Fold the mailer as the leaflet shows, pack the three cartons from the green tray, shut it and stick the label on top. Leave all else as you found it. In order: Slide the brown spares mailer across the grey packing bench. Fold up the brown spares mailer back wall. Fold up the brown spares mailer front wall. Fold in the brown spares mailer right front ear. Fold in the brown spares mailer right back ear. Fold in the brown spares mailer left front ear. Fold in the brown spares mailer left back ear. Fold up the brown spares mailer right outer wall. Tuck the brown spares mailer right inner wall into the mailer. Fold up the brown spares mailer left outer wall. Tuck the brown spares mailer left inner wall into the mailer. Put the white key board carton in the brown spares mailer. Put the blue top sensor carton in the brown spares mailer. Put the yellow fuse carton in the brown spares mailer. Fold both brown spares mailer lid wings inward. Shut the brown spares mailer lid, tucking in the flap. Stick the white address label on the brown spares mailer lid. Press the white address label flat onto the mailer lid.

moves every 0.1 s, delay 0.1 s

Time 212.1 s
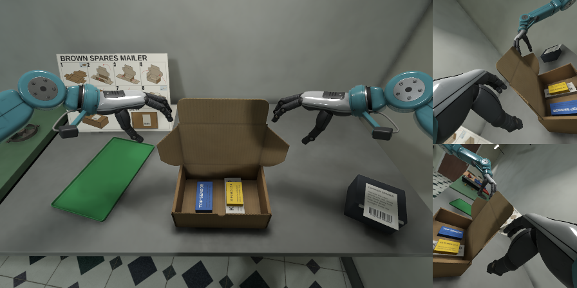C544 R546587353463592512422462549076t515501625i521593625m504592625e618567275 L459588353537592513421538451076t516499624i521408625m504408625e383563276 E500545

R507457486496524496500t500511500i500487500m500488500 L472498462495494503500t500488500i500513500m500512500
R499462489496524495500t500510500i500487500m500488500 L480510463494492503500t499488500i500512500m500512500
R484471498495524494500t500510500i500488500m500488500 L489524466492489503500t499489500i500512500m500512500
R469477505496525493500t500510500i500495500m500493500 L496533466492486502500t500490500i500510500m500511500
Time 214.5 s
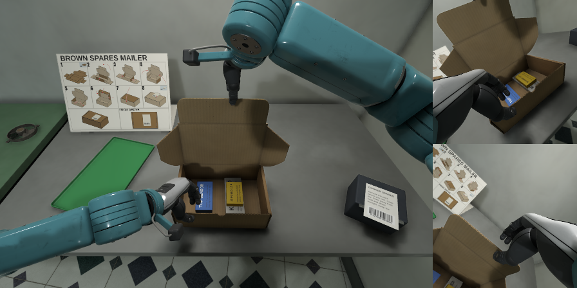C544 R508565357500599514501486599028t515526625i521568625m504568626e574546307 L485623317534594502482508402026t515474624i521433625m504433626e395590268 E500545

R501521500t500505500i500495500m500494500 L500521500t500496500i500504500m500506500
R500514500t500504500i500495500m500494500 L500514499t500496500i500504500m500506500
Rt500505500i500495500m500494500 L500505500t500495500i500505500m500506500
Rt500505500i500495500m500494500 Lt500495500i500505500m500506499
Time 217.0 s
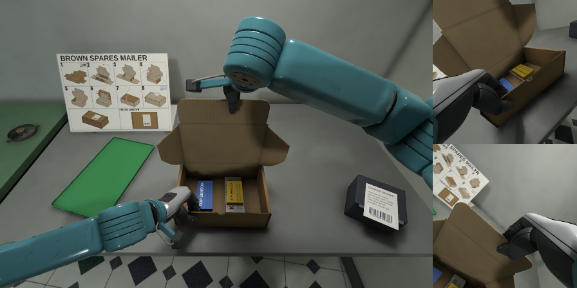C544 R508573356500598520501480598000t515540624i521553625m504553626e577553306 L485632317534594502481509402000t516460624i522447625m504450625e395593265 E500545

R500503487519501500500e509506497
R500503493519500499500
R500503499519500499500
R500504504520500499500
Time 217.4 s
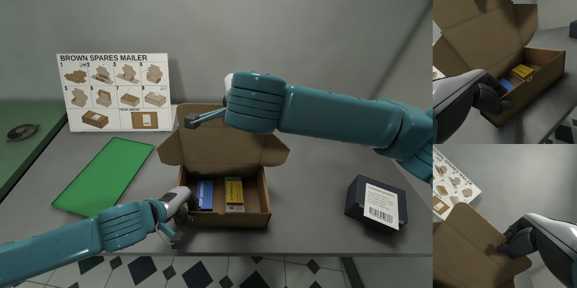C544 R508574352501589546501454589000t515540624i521553625m504553626e580555305 L485632317534594502481509402000t516460624i522447625m504450625e395593265 E500545

R500506508520500500500
R501508510520500500500
R501511512520500499500e501511497
R501514514520500499500e499511497
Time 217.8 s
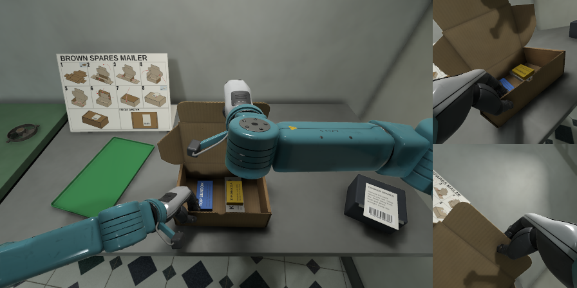C544 R508575356501572569501431572000t515540624i521554625m504553626e581560303 L485632317534594502481509402000t516460624i522447625m504450625e395593265 E500545

R501517514519500499500m501489494
R501518513518500499500
R500515509512500499500
hold
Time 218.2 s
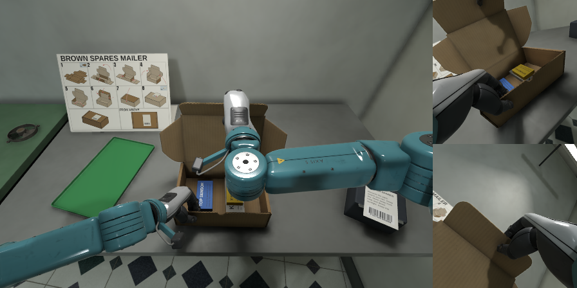C544 R508578361501551586501414551000t515541623i521554625m505554626e580565302 L485632317534594502481509402000t516460624i522447625m504450625e395593265 E500545

hold
hold
R500515503501500500500t501513496i500490497m499490495
R500525505502500500500t501511496i500491497m499491495
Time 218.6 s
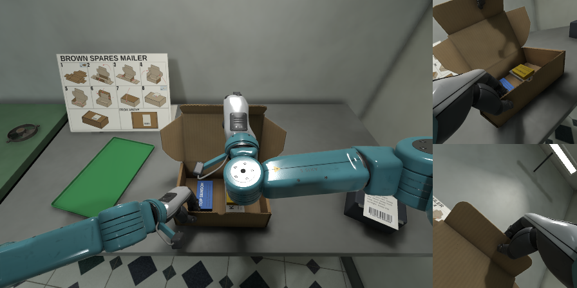C544 R508579362501549587501413549000t515542623i521554625m505554626e580566302 L485632317534594502481509402000t516460624i522447625m504450625e395593265 E500545

R500532505501501500500t501508497i500492497e494513497
R501530505t501508497i499493497m501491496
R501520501i499494498
R500508497t501510497i499495499m501493497
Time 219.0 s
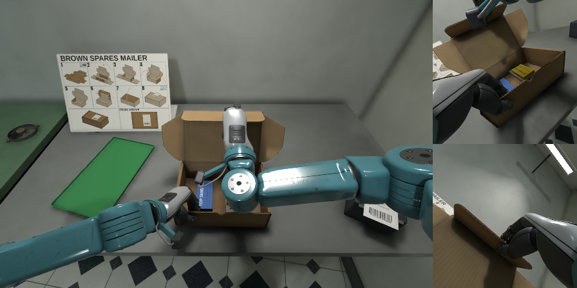C544 R508588363501546589501411546000t515539624i521553625m503554626e578570301 L485632317534594502481509402000t516460624i522447625m504450625e395593265 E500545

R500497490i500495498
R500488484t501509497
R500485479497500500500
R500486476497500500500m501492497e503494501
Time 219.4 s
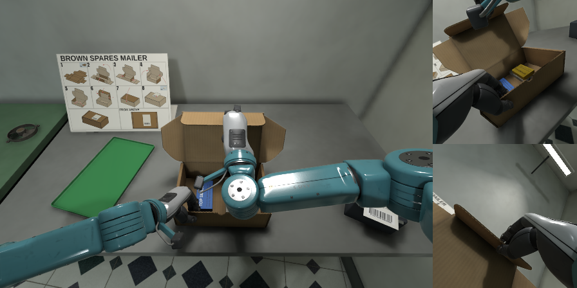C544 R508585357501546589501411546000t515539624i521553625m503553625e580570301 L485632317534594502481509402000t516460624i522447625m504450625e395593265 E500545

R500491474497500500500e500496501
R500496472i499497499m501494497e499507497
R499502471500501499500e499522491
R500504472502501499500e499529487
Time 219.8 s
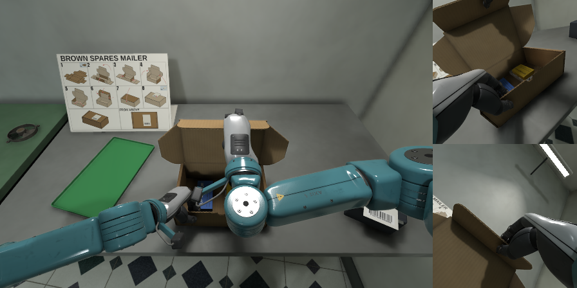C544 R508581346501549587501413549000t515539624i521553625m504552626e580573299 L485632317534594502481509402000t516460624i522447625m504450625e395593265 E500545

R500504482i500497499e499520490
hold
hold
hold
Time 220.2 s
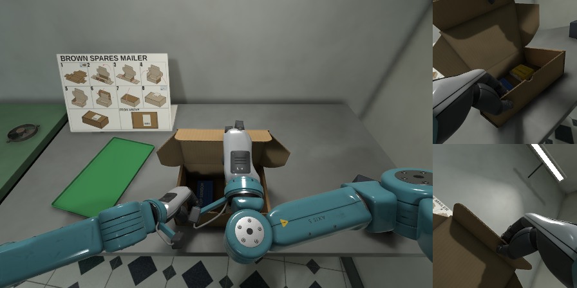C544 R508582340502547588500412547000t515539624i521553625m504552625e580578297 L485632317534594502481509402000t516460624i522447625m504450625e395593265 E500545

Rt500507498i500498499m500495498 L500502499t500487495i498509496m500505497
Rt500502499i500499499m500498499 L500500499t500495499i499503499m500502499
Rt500499500i500501500m500501500 L500499500t500501500i501500500m500499500
Rt500499500i500501500m500501500 L500496500t500501500i501499500
Rt500498500i500502500m500502500 L499483499500501500500t500502500i501498500m500498500e495491507
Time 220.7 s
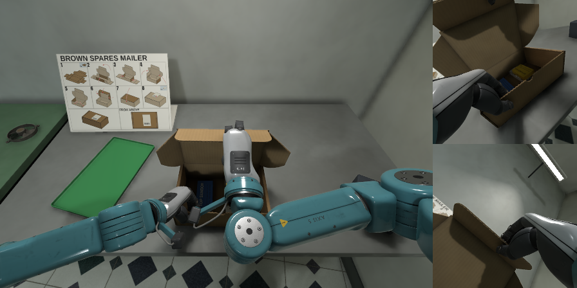C544 R508582340502547588500412547001t515537624i521554625m504554626e580578297 L485632317534594501481508402000t516462625i522445625m504448625e395593265 E500545

R502500500t500497500i500502500m500502500 L496470500501503500500t500502500i500498500m500498500
R513498499496499499500t500494500i500506500m500507499e517504492 L487467502501507501500t500505500i500495500m500493500
R525496499493498498500t500490500i500511500m501513499e532501488 L478472505501511502500t500510500i499489500m500487500
R532495499491497497500t500486500i500515500m501518499 L467478508502515503500t500515500i499485500m500482500
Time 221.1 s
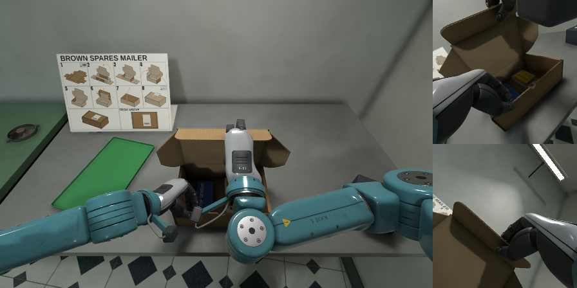C544 R512582339502550586499414550011t515533624i521559625m504559625e586578294 L481621317533594500474509404009t516466625i522441625m504443625e389583268 E500545

R532495500491497496500t500483500i500517500m500517500 L458482510503519504500t500518500i499482500m500481500
R531495501490495495500t500482500i500518501m500516501 L453485511504520504500t500519500i500482500m500481500
R531496504489492494500t500481500i500518501m500516501e545471483 L454485513504520502500t500519500i500482500m500482500
R531497508487486494500t500485500i500515500m500514500 L460480519504519498500t500515500i500485500m500485500
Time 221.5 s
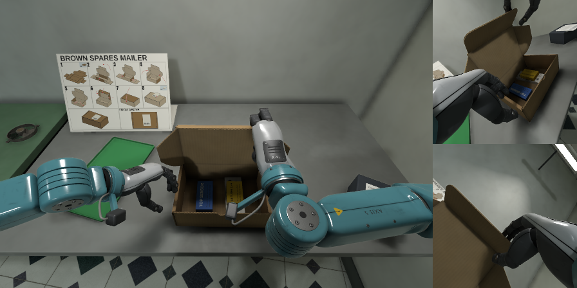C544 R525581339500562579490422561052t515513625i521580626m504580626e604570288 L464613321527596497449512415052t515487625i521419626m504420625e375566262 E500545

R530497511485481494500 L467474526504516493500
R529498512484479495500 L472471530503515491500
R529498511483479496500 L474470532502515490500
R527500511483478499500m500501500 L476470532501515489500
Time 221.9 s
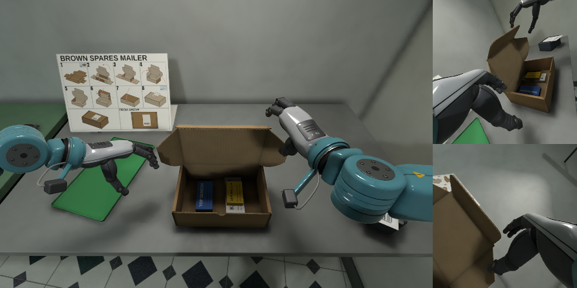C544 R537580343488577562466438571075t515501625i521592625m504592625e623553273 L450602332535594495433521429076t515499625i521408626m504408625e373560262 E500545

R525501510484479502500 L478472529501515489500
R519501507488483503500 L486481519501510493500
R512501505491488503500 L495492507501504497500
R509503503493491503500
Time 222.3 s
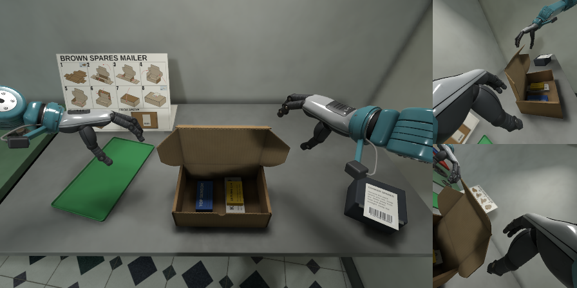C544 R545581346473587540448452570076t515501625i521592625m504592625e629543265 L443593341545589490425531442076t515499625i521408626m504408625e377562268 E500545

R509504503493492503500
R509504503493492503500 L500501500
R509503504493492502500
R509503505493492503500
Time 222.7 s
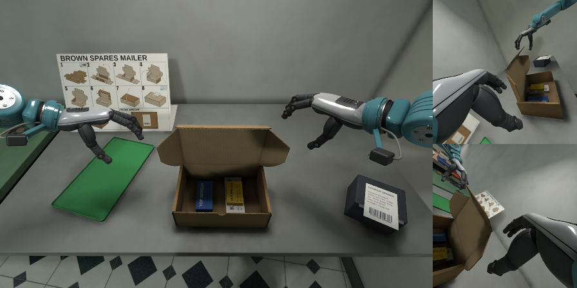C544 R549582347466590528442456568076t515501625i521592625m504592625e628539266 L443593341545589490425531442076t515499625i521408626m504408625e377562268 E500545

R509503504493491503500
R509503503493491503500
R509504503492490504500
R513506505488487506500
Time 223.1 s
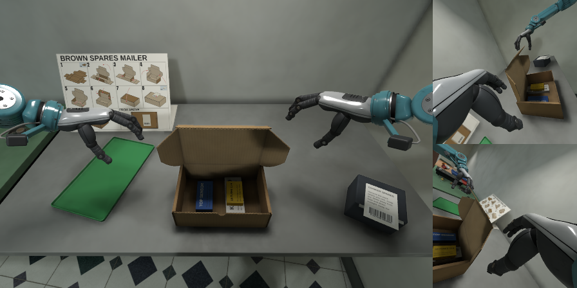C544 R553584348459590514435460565076t515501625i521592625m504592625e627543268 L443593341545589490425531442076t515499625i521408626m504408625e377562268 E500545

R516506507486485508500
R511503505491490506500
R504501501497496502500
R500500499
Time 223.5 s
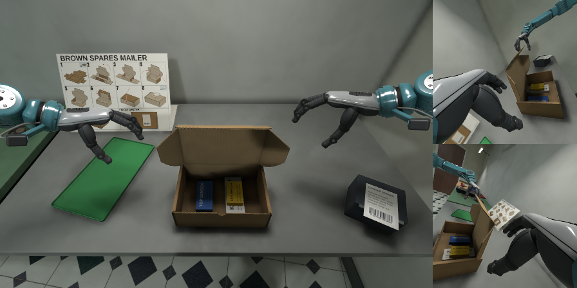C544 R557585350451587494428464560076t515501625i521592625m504592625e624547274 L443593341545589490425531442076t515499625i521408626m504408625e377562268 E500545

R499500500500500500500
hold
hold
hold
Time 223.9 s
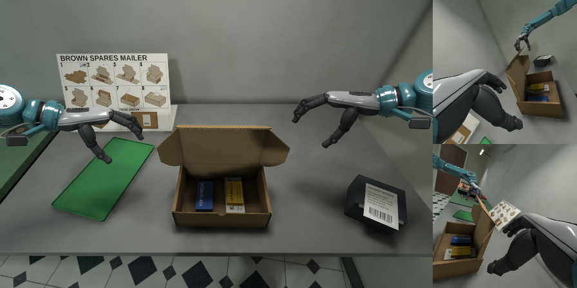C544 R557585350451587494428464559076t515501625i521592625m504592625e624547274 L443593341545589490425531442076t515499625i521408626m504408625e377562268 E500545

R494506505497495504500 L511501511497505495500
R487511511493490509500e478520527 L522502523493510489500
R483516516491488512500e468528535 L528504530491512487500
R484515515491488512500e462527534 L528504528492511487500
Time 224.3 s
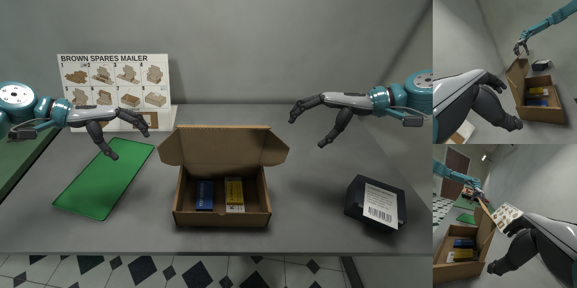C544 R554588352445582484426462555076t515501625i521592625m504592625e616553283 L449593347552583480423535446076t515499625i521408626m504408625e388567280 E500545

R486512510493489510500e461522531 L524502522494509489500
R488510509494491508500e461517527 L520502519495508491500
R489510508494493507500e461513525 L517503518495507492500
R493506505496495504500e472507516 L512502511496504495500
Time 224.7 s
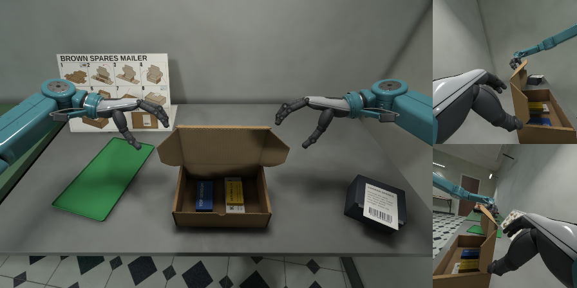C544 R547593356438571467424456548076t515501625i521592625m504592625e599561295 L459593356561571465423543454076t515499625i521408626m504408625e409566296 E500545

R497503502
L499500500500500500500
hold
hold
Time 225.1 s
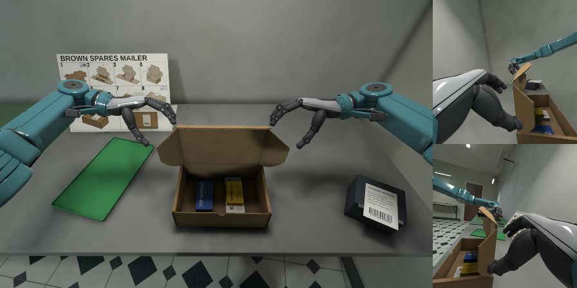C544 R546594357438569463423456547076t515501625i521592625m504592625e596562297 L461594358562568462423545455076t515499625i521408626m504408625e413565298 E500545

R501500500
hold
hold
hold
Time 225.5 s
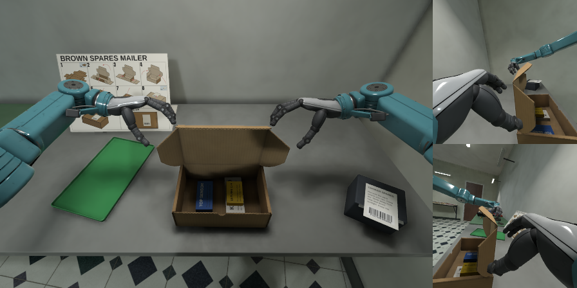C544 R546594357438569463423456547076t515501625i521592625m504592625e596562297 L461594358562569462423545455076t515499625i521408626m504408625e413565298 E500545

hold
L499501500
hold
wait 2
R489502499497502501500 L511501499497499500500
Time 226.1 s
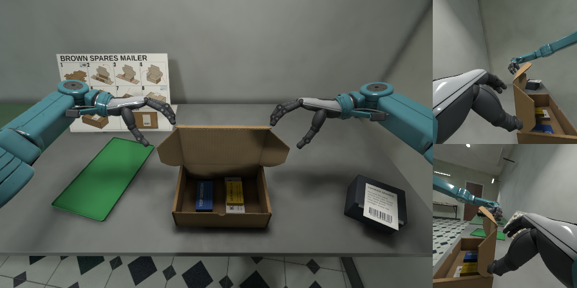C544 R546594357438569463423456547076t515501625i521592625m504592625e596562296 L460594358562569462423545455076t515499625i521408626m504408625e413565298 E500545

R478504498494504501500 L522503498494497500500
R474504497493505501500e505514493 L527505497493496500500
R477503496494507501500e508516491 L524504497495494500500
R483503495497512501500e519519479 L518503495497489500500
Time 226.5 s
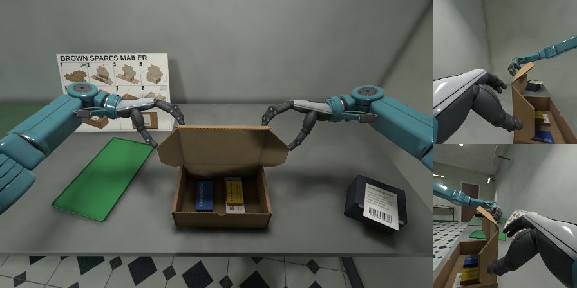C544 R538595356435565462427459554076t515501625i521592625m504592625e598566294 L469595357564566460425541448076t515499625i521408626m504408625e412569296 E500545

R489501493500517501500e529516471 L511501492500484499500
R491500490502518502500 L508500489502482498500
R489499489503515502500 L510499489503484497500
R482500490503507503500t501501500 L517500489503492496500
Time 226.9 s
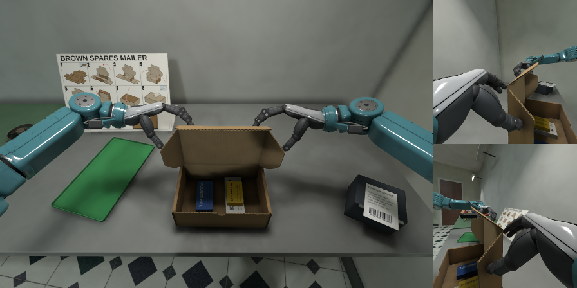C544 R533595353427564477441458569077t514500624i521592625m504592625e610572282 L474596354572565474438542433077t515499625i521407626m504408625e398576285 E500545

R476502490505499503500 L523502489505501496500e501508495
R478506487510496500500t502502500 L521505486510505500500t501498500
R486508483514495495500t502503500 L514508482514505504500
R493510479516495491500 L507510478516504508500
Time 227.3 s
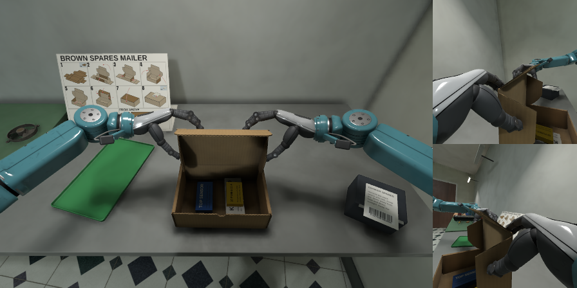C544 R525597348426566484442450564077t515500624i521592625m504592625e610574280 L482597349573566481439550438077t515500624i521407626m504408625e397579282 E500545

R495511478515496489500 L504512478516504510500
R496513479514497487500 L502513479515503512500
R497515479513498486500 L501515479514502513500
R498517478513499486500 L500517478513501513500
